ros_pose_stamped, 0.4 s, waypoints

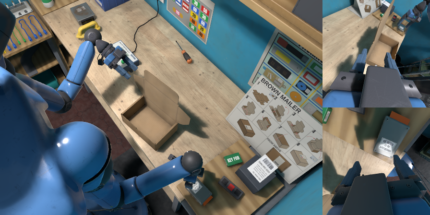R 370 -372 90, 12 -4 -99, -91 -41 -9, 92. L 514 115 255, 14 -83 -53, -97 -23 11, 50. Base. Camera 56 -467 1188, 38 33 -87, 66 -75 0
right_pose: {position: {x: 0.3695, y: -0.3724, z: 0.0900}, orientation: {x: -0.836, y: 0.545, z: -0.060, w: 0.015}}
right_gripper: {position: 0.0919}
left_pose: {position: {x: 0.5141, y: 0.1150, z: 0.2546}, orientation: {x: 0.703, y: -0.521, z: 0.349, w: 0.335}}
left_gripper: {position: 0.0505}
base: {forward: 0.0000, left: 0.0000, turn_left: 0.000}

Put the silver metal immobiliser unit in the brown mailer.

right_pose: {position: {x: 0.3532, y: -0.4238, z: 0.0794}, orientation: {x: -0.692, y: 0.722, z: -0.008, w: 0.003}}
left_pose: {position: {x: 0.5371, y: 0.1110, z: 0.2735}, orientation: {x: 0.591, y: -0.601, z: 0.381, w: 0.381}}
base: {forward: 0.0001, left: 0.0000, turn_left: 0.000}
